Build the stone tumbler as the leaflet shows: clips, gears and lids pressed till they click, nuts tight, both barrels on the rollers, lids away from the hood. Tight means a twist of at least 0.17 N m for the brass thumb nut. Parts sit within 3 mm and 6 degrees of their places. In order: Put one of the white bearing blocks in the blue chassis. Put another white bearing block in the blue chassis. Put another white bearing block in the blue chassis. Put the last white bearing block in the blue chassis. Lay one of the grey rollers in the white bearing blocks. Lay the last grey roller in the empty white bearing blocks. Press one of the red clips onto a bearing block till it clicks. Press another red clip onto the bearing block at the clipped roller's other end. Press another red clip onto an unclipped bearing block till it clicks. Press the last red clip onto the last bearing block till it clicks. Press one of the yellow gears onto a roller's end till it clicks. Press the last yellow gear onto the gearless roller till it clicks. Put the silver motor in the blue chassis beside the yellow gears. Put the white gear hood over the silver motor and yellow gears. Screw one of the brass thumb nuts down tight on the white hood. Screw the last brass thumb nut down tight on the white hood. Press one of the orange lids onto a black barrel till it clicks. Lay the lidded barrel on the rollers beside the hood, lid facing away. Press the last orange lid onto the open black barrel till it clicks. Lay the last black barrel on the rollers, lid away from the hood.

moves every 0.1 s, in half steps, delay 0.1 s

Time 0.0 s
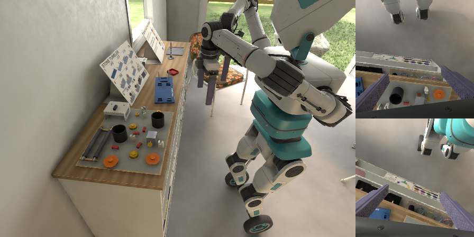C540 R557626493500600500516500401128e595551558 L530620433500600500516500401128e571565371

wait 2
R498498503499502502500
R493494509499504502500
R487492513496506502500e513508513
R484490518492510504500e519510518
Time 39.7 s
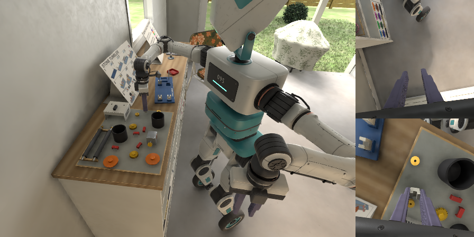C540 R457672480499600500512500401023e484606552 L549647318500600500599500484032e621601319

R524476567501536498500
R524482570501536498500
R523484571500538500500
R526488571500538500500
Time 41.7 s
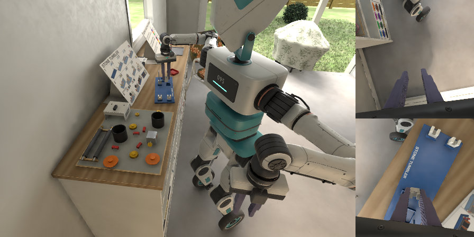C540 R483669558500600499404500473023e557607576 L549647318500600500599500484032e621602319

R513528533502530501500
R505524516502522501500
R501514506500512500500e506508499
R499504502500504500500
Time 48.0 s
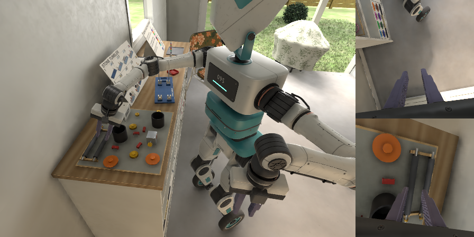C540 R412672417463593504408463511033e466611483 L549647318500600500599500484032e621601319

R496530502
R493542502
R493546502
R494540501
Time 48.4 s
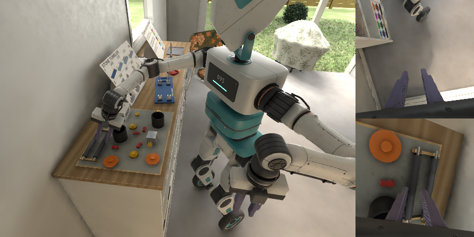C540 R410680417463593504408463511033e467615482 L549647318500600500599500484032e621601319

R494528501
R497516500
hold
R498502499500500500467
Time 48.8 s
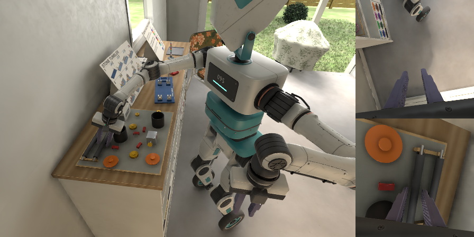C540 R410684417463593504408463511033e467617482 L549647318500600500599500484032e621601319

hold
hold
R499502502
hold
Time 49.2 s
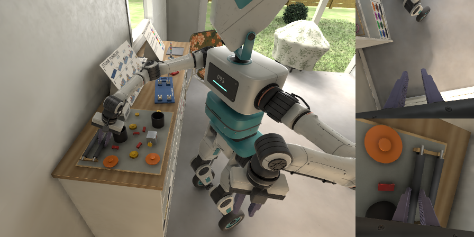C540 R410684417463593504408463510019e467617482 L549647318500600500599500484032e621601319

hold
R500484500
R499464502
R500442503
R505432509
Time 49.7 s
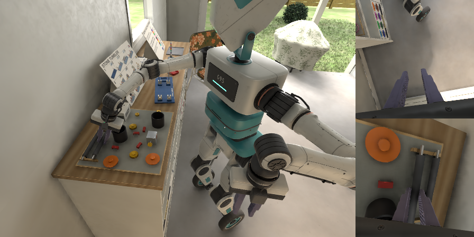C540 R410677418463593504408463511019e466614483 L549647318500600500599500484032e621601319

R514428524500500497500
R522432543499498494500
R532440560501498493500
R539448573501498493500
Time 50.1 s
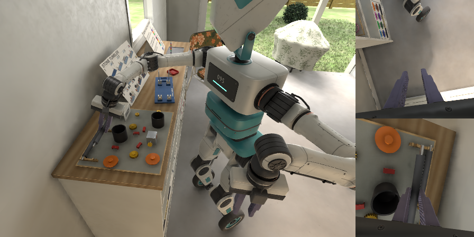C540 R414662426465594503407465510019e464607494 L549647318500600500599500484032e621601319

R543458582502496491500
R544468587500496490500
R547476590500498490500
R548480591502498491500
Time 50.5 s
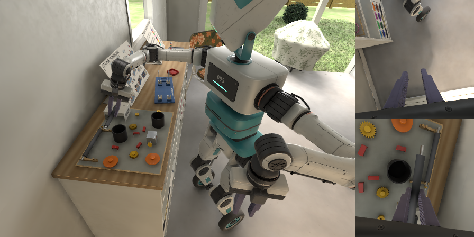C540 R424655445470596502405470507019e465605514 L549647318500600500599500484032e621601319

R547484592502496491500
R546488591500496490500
R547492592500496490500
R548494591502496491500
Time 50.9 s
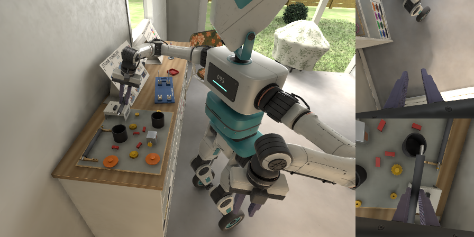C540 R434652465476597501403476504019e472605534 L549647318500600500599500484032e621601319

R550498592502498491500
R547500592500498490500
R547502592500496490500
R549504594500496490500
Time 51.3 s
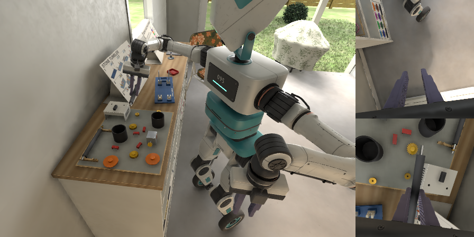C540 R444652485482598501402482502019e484605552 L549647318500600500599500484032e621601319

R549506594502496491500
R546510591502496491500
R547514590502498491500
R548516591500498490500
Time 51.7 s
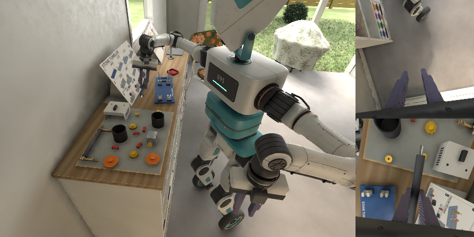C540 R455654505488599501401488499019e502604567 L549647318500600500599500484032e621601319

R547520590499496492500
R545524588501496493500e596496539
R545532586501498493500
R541540580501498493500
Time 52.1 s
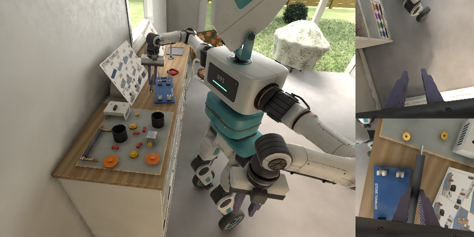C540 R465660525493600500400493496019e524602576 L549647318500600500599500484032e621601319

R538548572502496491500
R532552560502496491500
R522548540501498493500
R513536523501498496500
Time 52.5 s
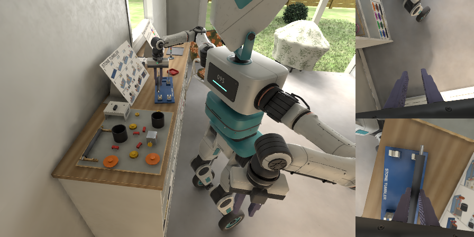C540 R472671538499600500400499494019e536600577 L549647318500600500599500484032e621601319

R504518511
R500504503
hold
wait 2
R501504498
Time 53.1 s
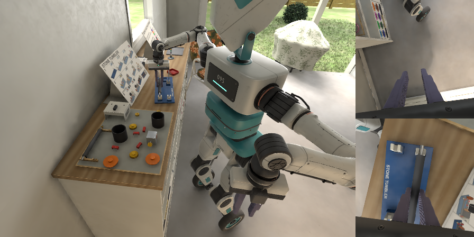C540 R472673539500600500400500493019e536599577 L549647318500600500599500484032e621601319

R500508497
R498516499
R500522500
R500524500
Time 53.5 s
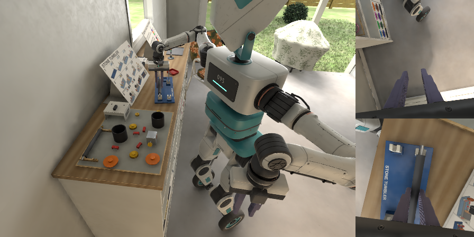C540 R472676539500600500400500493019e535599577 L549647318500600500599500484032e621601319

R500520500e497506500
R500510500
hold
hold
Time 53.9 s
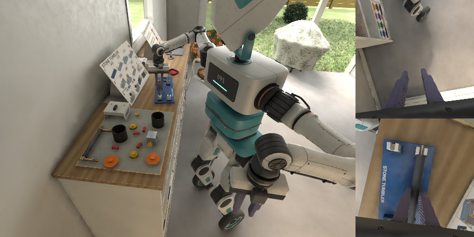C540 R472679539500600500400500493019e535600577 L549647317500600500599500484032e621601319

R500504500500500500510
hold
hold
hold
R500498500
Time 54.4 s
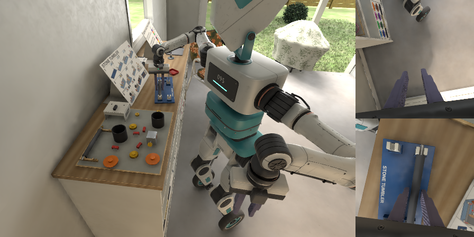C540 R472680539500600500400500493029e535600577 L549647318500600500599500484032e621601319

R502480501
R501462498
R496448492
R488442483499500502500
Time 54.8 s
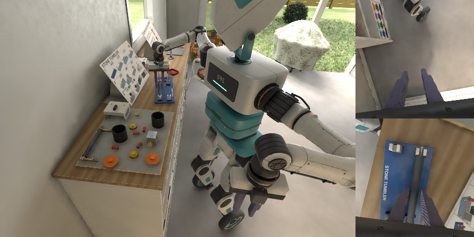C540 R472672538500600500400500493029e536600577 L549647318500600500599500484032e621601319

R474450462499502504500
R463464441501504506500
R452478422501504506500
R443488413499504507500
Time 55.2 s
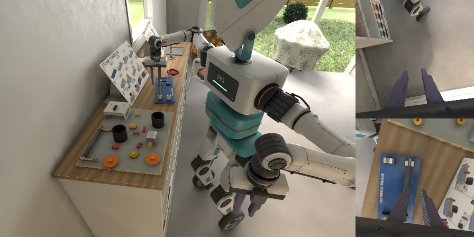C540 R464664526496600500400496495029e523601575 L549647318500600500599500484032e621601319

R440492411501504508500
R442494409500504510500
R442496409500504510500
R442498409500504510500
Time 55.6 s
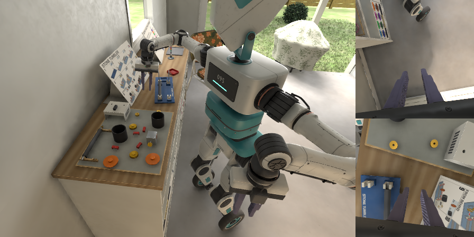C540 R451662506489599501401489499029e501604566 L549647318500600500599500484032e621601319

R442500409498504509500e415510439
R442500409500504510500e422508434
R440500411500504510500e428508429
R440502411500502510500e437506428
